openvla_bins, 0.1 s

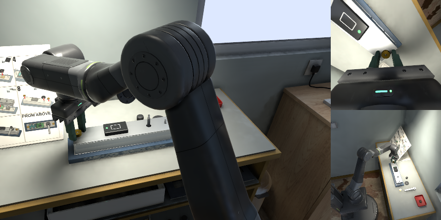R -257 65 748, -7 81 58, -37 52 -77, 33. Base. Camera 587, 7 -81 -58

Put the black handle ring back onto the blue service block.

128 128 128 128 128 128 77 128 128 128
